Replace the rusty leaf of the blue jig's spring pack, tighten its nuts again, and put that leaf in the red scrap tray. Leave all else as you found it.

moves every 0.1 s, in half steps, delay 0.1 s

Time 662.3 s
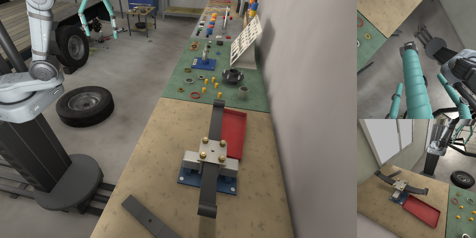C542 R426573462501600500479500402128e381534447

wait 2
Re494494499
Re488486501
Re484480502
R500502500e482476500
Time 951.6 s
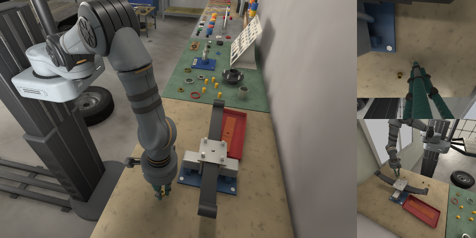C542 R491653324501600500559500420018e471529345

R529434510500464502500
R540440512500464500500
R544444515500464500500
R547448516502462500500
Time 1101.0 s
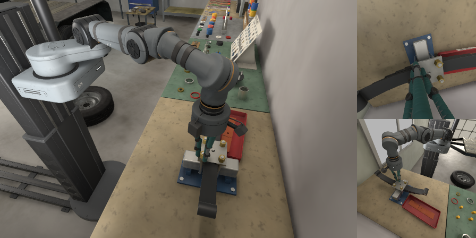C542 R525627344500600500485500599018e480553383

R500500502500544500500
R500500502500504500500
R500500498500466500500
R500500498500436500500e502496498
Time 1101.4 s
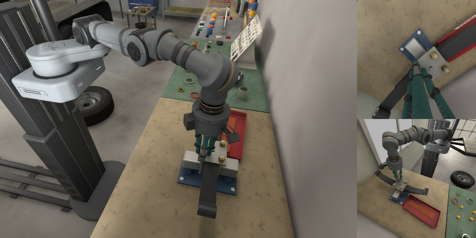C542 R525627344500600500517500599028e480554384

R500500498500412500500
R500500500502398500500
R500500500502392500500
R500500498500390500500
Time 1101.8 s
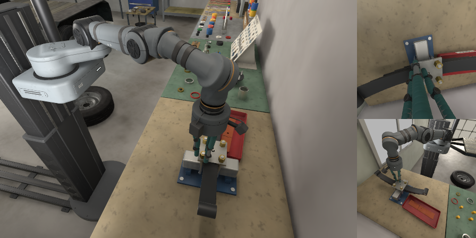C542 R525627344500600501451500587028e480550383

R500500500500388500500
R500498500502390500500e501484496
R500500500502392500500
R500500500502390500500
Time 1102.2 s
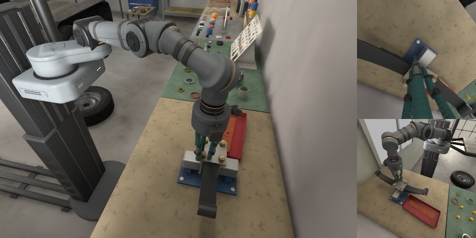C542 R525627344500600501405500531028e481547382

R498500500500390500500
R500500498500390500500e500486500
R500500502502390500500
R500500500502390500500
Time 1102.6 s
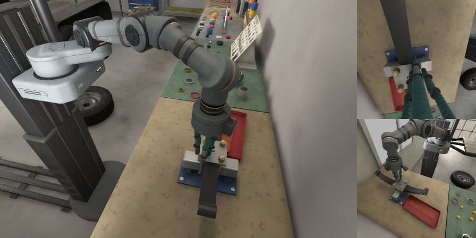C542 R525627344499600500419499442028e481542382

R500500498502390500500
R500500500500390500500e503486497
R500498500500390500500
R500500502502390500500
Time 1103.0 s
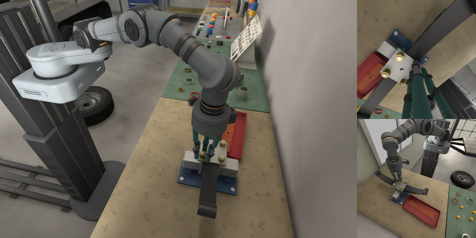C542 R525627344500600500489500401028e481538381

R500500498502392500500e501490494
R500500498500392500500
R500500500500390500500
R500500502500390500500
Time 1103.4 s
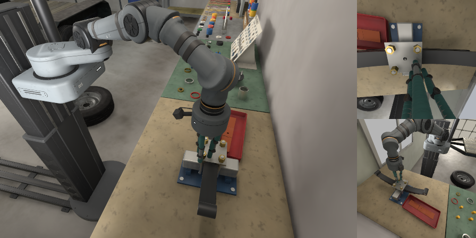C542 R525627344500600500558500418028e481536381

R500500500502390500500
R500498500502392500500e501492494
R498500498500406500500
R498500502500424500480
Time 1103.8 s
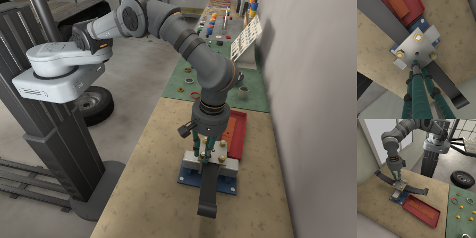C542 R525627344500600500599500488028e481533379

R500500502500452500500
R502500498500478500500
R500500500
hold
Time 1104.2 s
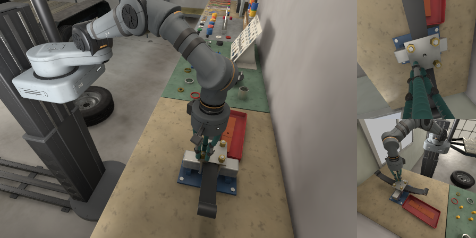C542 R525627344500600500596500527019e482531379

hold
R500500500500532500500
R500500500500568500500
R500500500500590500500
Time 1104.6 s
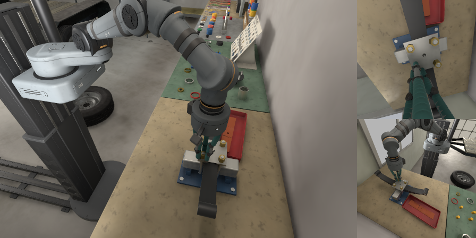C542 R525627344500600500598500518018e482532379

R500500500500602500500e499518506
R500500500498608500500
R500500502498610500500
R500500500500610500500
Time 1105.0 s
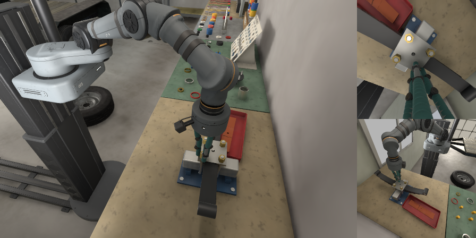C542 R525627344500600499578499438018e481535380

R500500500500610500500
R500500500500610500500e500520502
R500500502500610500500
R500500502498610500500
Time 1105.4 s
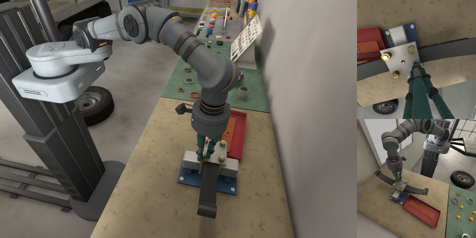C542 R525627344500600500506500400018e481539381

R500500502498610502500
R500500502500610500500e500520502
R500500502500610500500
R500500502500610500500
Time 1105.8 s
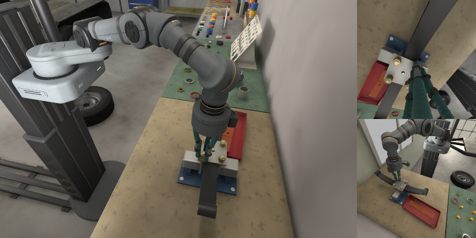C542 R525627344500600500438500422018e481541382

R500500502498610500500e497518507
R500500502498608500500
R500500502498608500500
R500500502500596500500
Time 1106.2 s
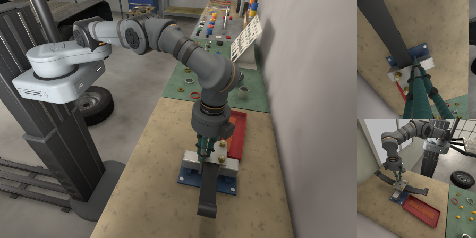C542 R525627344500600500400500493018e481545382

R500500502500582500500e498516502
R500500502500572500500
R500500502500564500500
R500500502498560500500
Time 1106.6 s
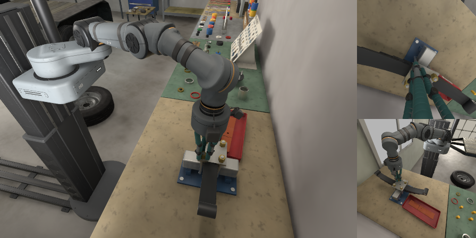C542 R525627344500600501420500560018e480549383

R500500502498560500500
R500500502500560500500e502518500
R500500502500560500500
R500500502500560500500
